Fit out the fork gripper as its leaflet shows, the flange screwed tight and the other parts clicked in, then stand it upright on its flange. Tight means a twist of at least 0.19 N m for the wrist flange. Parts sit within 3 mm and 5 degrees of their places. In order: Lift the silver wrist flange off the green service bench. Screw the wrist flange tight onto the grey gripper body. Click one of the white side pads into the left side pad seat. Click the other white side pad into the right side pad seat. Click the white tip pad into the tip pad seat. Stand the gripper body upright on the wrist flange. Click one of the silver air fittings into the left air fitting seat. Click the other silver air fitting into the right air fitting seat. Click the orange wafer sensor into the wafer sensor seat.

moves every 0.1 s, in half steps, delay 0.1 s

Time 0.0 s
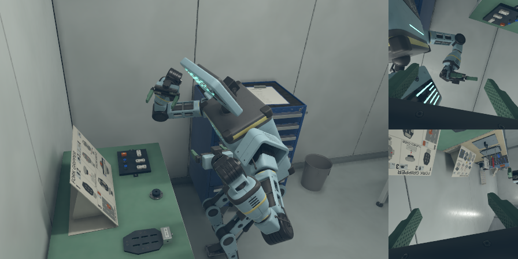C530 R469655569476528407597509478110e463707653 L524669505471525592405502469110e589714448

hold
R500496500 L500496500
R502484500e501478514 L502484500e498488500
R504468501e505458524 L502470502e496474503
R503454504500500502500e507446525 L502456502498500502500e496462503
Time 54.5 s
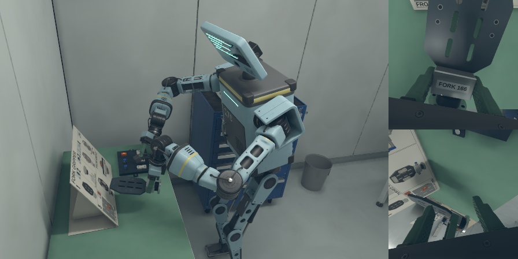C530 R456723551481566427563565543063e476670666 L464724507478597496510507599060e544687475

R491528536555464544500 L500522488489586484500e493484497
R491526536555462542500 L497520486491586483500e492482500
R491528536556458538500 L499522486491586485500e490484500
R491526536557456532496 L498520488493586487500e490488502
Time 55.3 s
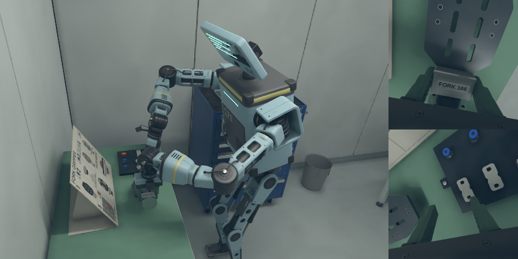C530 R452734566470593477491521597055e472652650 L464735501497600501597503524060e540682477

R498514519530474506500 L499532496501540494500e492506510
R498510513519484504497 L501532496502524498500e497510507
R499502506511494502500 L500524498502510500500e501508504
L500518500e501506504
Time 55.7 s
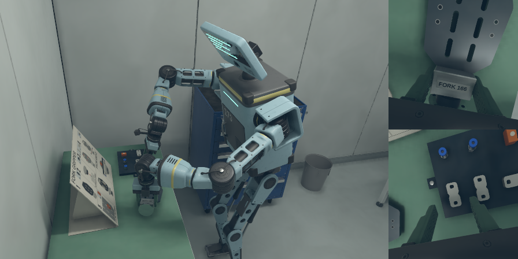C530 R451736570468595492474500596052e473649643 L463743500501600502600500498060e538684479

L502512502e500506502
L502504500e502502500
hold
hold
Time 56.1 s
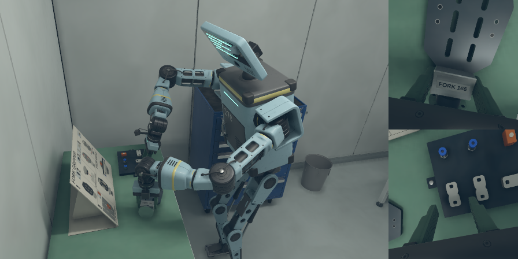C530 R451736570469595492474499597052e473649643 L463745500500600504600500498060e538685479

R498502500500500498493
R494512499
R489524498500498498490
R485536497
R481540496500498498500
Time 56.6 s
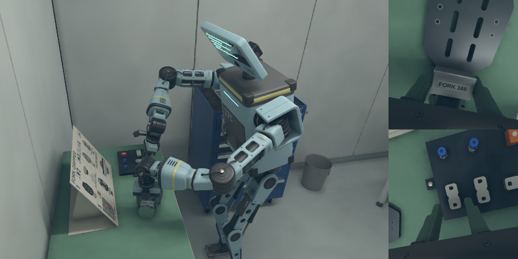C530 R450739570470595492473500596035e473651642 L463745501500600504600500498060e538685479

R487532496
R493518497
hold
R500502500498500500497
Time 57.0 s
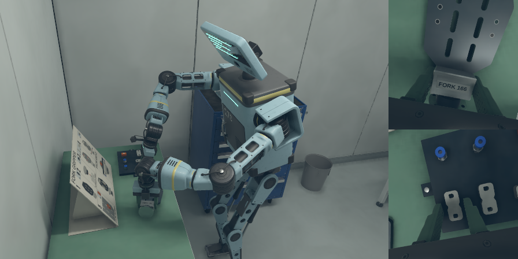C530 R447746569471595492472500596035e473656640 L463745501500600504600500498060e538685479

R500500500498500500465
hold
R500500500
hold
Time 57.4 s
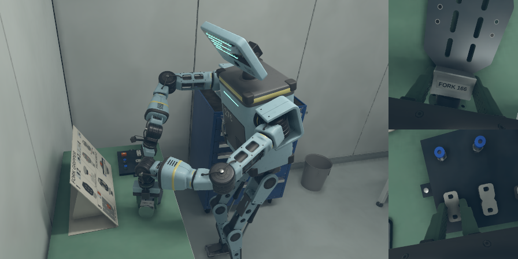C530 R447746569471595491472501596021e473656641 L463745501500600504600500498060e538685479

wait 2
R500496500
R500490498
R503480493500496500500
R509474484502488500500
R520470466502474498500
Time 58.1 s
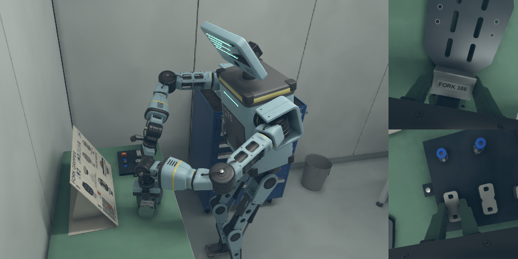C530 R447744568471595490471501596021e473655641 L463745501500600504600500498060e538685479

R534472443501458496500e505486473
R546480420501440494500e508494458
R555486404499426496500e510506447
R561492395496420499500e513518442
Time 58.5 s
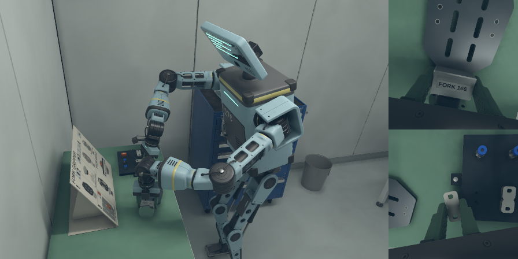C530 R455738554479596482438501578021e474654632 L463745501500600504600500498060e538685480

R561494393492418500500e517524442
R559498395490420502500e521530441
R555502406489426506500e524532444
R544506424489442506500
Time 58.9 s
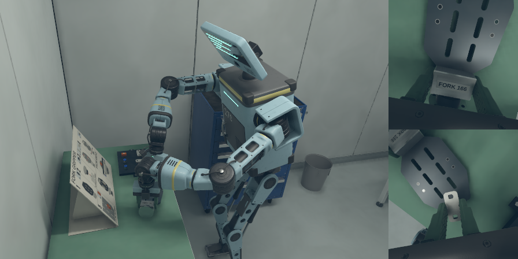C530 R466737534492595470407504537021e477658622 L463745501500600504600500498060e538685479

R532508445491458504500
R518512468494476503500
R508512486496488503500
R501506496
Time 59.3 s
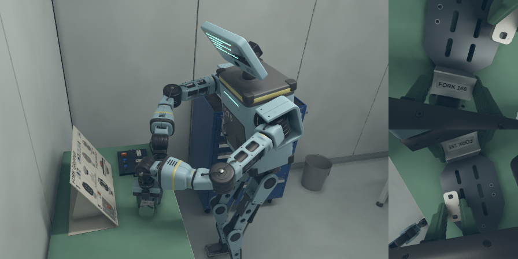C530 R474740521500593463400501503021e482665614 L463745501500600504600500498060e538684480

R500502500
hold
hold
R500506500
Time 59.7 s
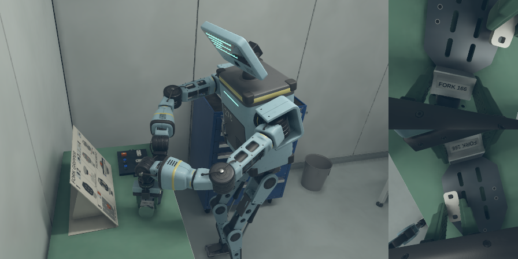C530 R474740521500593463400501502021e482665614 L463745501500600504600500498060e538684480

R500514498500498500500
R501520496500498498500
R501522496500498498500
R501520496
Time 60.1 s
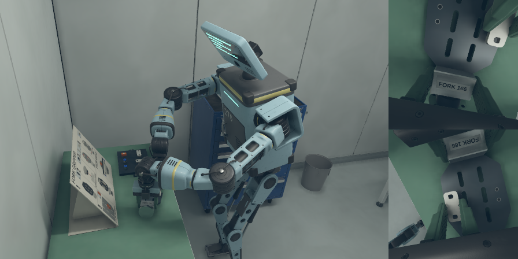C530 R474743520501593463400502501021e483667614 L463745501500600504600500498060e538684480

R502516498
R500516498
R500520500
R500522500
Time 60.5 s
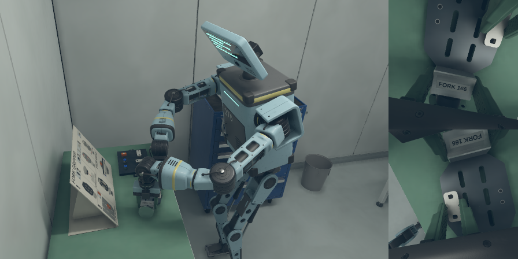C530 R474746520501593462400502501021e484669613 L463745500499600504600501498060e538685479

R500524500
R500524498
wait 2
R500520498
R500516500
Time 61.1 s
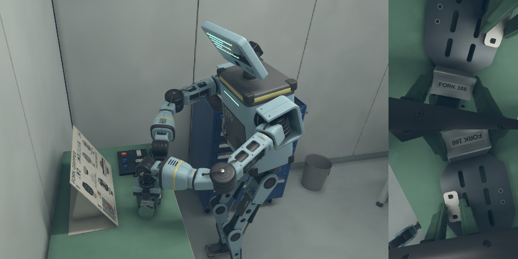C530 R474746520501593462400501501021e484670612 L463745500499600503600501498060e538685479

R500508500
R500500500e500492498
R500494500
R500492500
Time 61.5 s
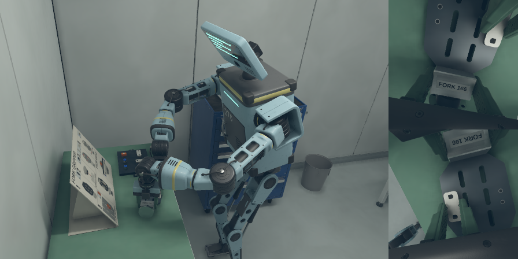C530 R474746520501593462400501501021e483669612 L463745500500600503600500498060e538685480

L500498500498500500500
hold
L500500500
hold
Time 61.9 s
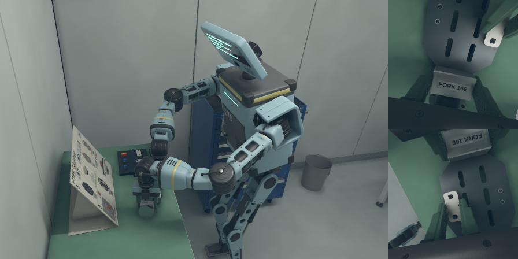C530 R474745520502593463400502501021e483669612 L463744500501600504600499498060e538684480

R500500500
hold
hold
hold
R500498500500500500512
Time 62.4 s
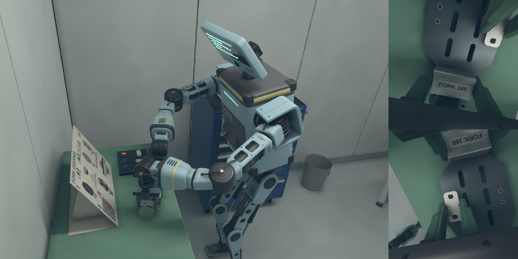C530 R474745520502593463400502501021e483669612 L463745500501600503600499498060e538684480

hold
hold
hold
R500502502
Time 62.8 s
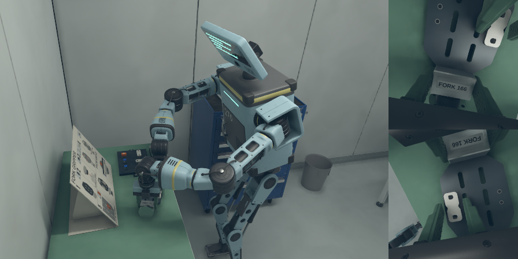C530 R474745519502593462400502501033e483668612 L463745500500600503600500498060e538684480

R501494506
R500482510
R494474522502508500500
R487470537504516499504
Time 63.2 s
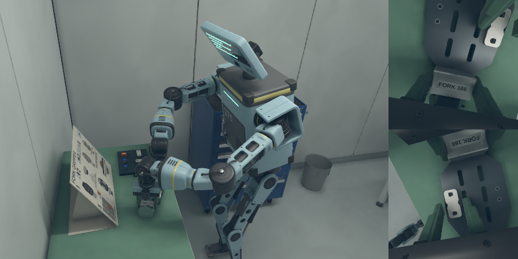C530 R474742522501593463400502503033e482666615 L463745500500600503600500498060e538684480

R475472560507530497500
R466476580509542494504e473456558
R458486598509556496500
R451494607509564496504
